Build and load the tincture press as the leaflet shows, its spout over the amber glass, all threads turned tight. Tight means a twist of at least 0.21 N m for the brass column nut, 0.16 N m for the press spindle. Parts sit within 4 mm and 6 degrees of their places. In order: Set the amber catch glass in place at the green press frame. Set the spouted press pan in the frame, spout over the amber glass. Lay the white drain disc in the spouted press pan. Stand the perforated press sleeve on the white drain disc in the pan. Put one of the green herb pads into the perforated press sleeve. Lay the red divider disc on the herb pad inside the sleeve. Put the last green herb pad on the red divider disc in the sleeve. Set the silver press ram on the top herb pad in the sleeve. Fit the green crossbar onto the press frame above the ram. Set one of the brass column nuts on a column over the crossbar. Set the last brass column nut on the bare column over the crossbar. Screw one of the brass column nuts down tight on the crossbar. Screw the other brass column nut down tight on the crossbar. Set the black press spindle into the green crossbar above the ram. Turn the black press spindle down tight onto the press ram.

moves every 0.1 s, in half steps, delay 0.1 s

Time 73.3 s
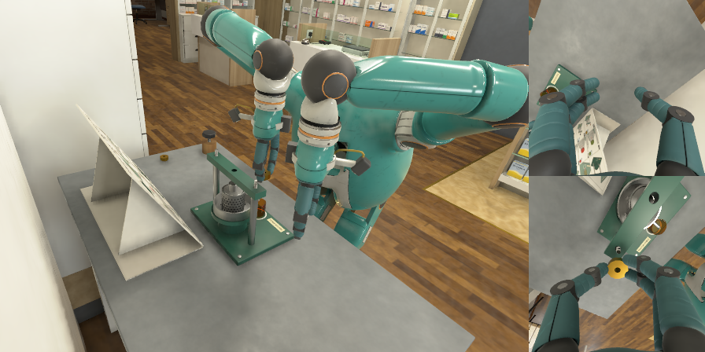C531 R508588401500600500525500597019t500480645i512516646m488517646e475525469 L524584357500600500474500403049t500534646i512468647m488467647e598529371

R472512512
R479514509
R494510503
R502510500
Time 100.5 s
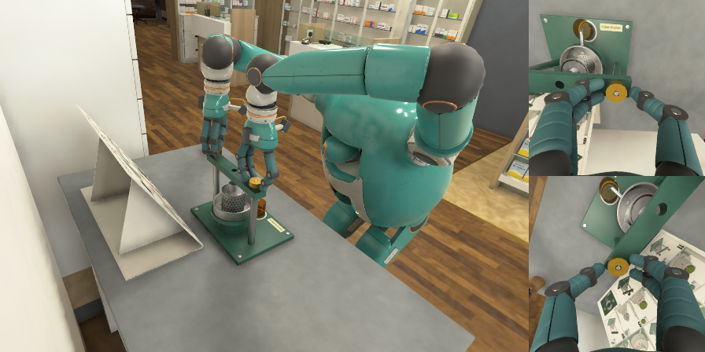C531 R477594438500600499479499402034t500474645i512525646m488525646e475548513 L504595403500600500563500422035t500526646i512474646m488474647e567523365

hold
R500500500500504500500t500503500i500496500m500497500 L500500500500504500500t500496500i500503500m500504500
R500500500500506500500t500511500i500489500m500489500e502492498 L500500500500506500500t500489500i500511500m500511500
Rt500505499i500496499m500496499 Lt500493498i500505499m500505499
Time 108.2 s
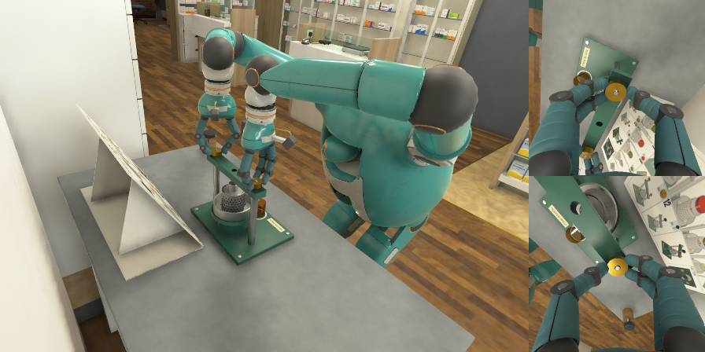C531 R478595438500600500400499491021t500480645i512519646m488518646e476542513 L503596403500600500445501417024t500521646i512480646m488480646e565530361

R500498498498600498500t500518493i500485495m500488496e506484499 L500500502500604502500t500471485i500522491m500522491
R498498498498602498500 L500500502500608502500m500522491
R498498498500604500500 L500500502500608500500t500472486e494512497
R498498498500604500500t500519492i500484494m500487496 L499498504498608500500i500520492
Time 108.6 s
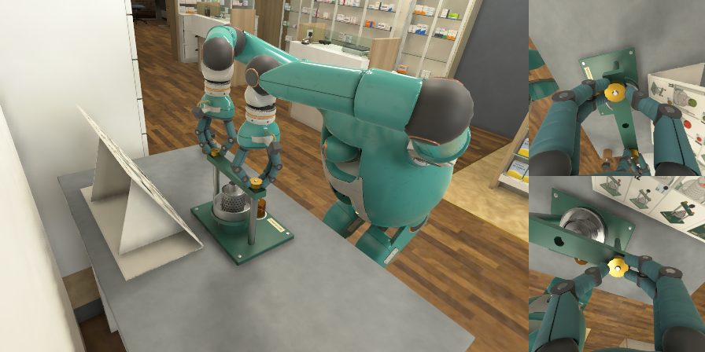C531 R478595438500600500416500554019t500481644i512518646m488517645e477540513 L503596403500600501404500471019t500518645i512483646m488482646e564534359

R498498498498604498500t500522490i500482493m500485495e508480499 L500498502500608502500
R496498499498604498500t500520491m500486495 L502500502500608502500
R496500499498604500500t500521490m500485494 L502500502500608502500
R496500499500606500500t500524489i500480492m500483493 L502498502500610500500
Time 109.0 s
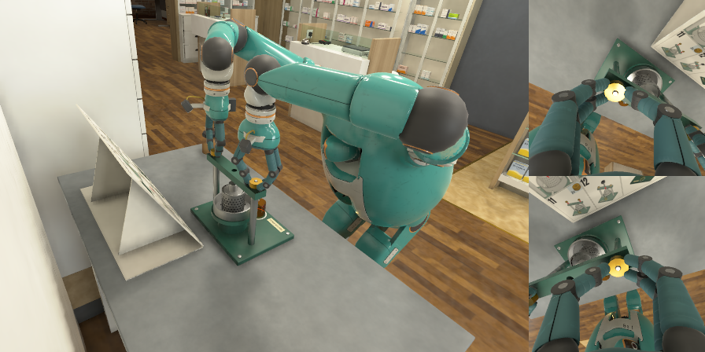C531 R477595438500600500477500597018t500482644i512518646m488517646e479536513 L503596403500600500412500548019t500518645i512482646m488482646e563537358

R496498499500604500500t500525487i500479491m500482492e510480499 L502498502500608500500e497514496
R496500499498604500500t500525488 L502500500500608500500
R498500502498604500500 L502500500500608500500
R498498502498598498500e512480502 L500500500500602500500e499512496
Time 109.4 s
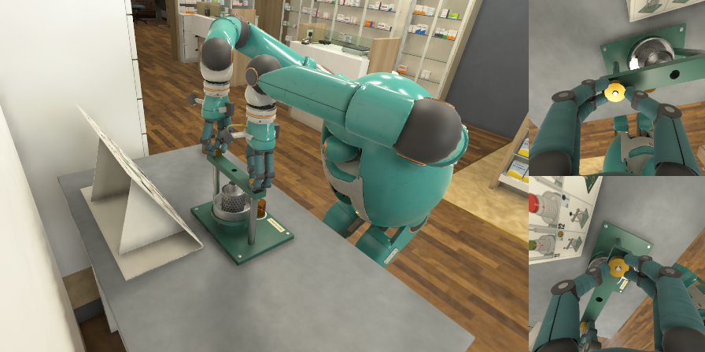C531 R477595437499600500550500586018t500482644i512518646m488517645e481532513 L504596403500600500473500596019t500518645i512482646m488482646e562541357

R498498502500562498500 L500498500500564500500
R498498500500524500500 L500498500500524502500
hold
L500498500502500500500
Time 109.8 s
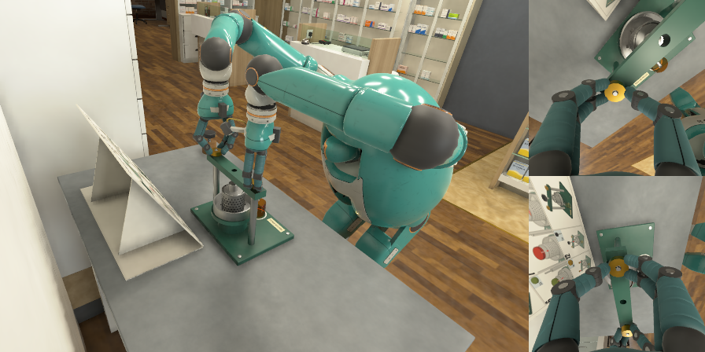C531 R477595438500600500584500555018t500482644i512518646m488517645e482530512 L504596403500600500521500598019t500518645i512482646m488482646e562543357

hold
Lt500473487
hold
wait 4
R500498500500530500500 L500498502500522500500
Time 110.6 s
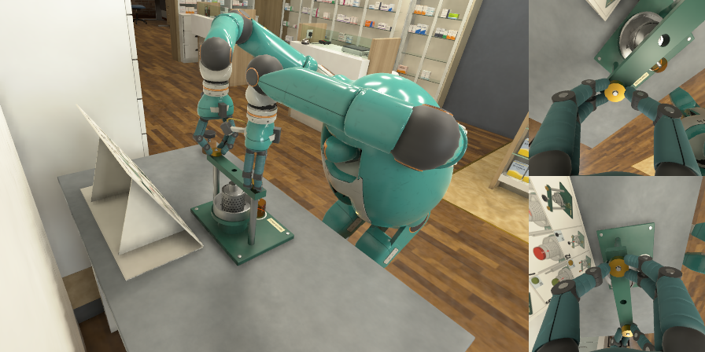C531 R477595438500600500584500555018t500482644i512518646m488518645e482530512 L504596403500600500521500598019t500518645i512482646m488482646e562543356

R500498500500556500500 L498498502500544500500
R500498500498568500500 L498498502500552500500
R500498498498564500500 L500498502500550500500
R500500498500542500500 L500498502500532500500
